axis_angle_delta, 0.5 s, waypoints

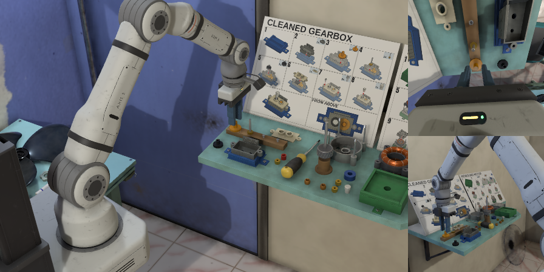R 620 3 55, -1 0 -100, -98 -18 1, 26. Camera -559 -1036 1108, 58 58 -58, 68 -73 -5

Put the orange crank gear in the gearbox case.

position: 0.0 0.0 -1.1; rotation: 0.02 -1.00 0.06 0.1
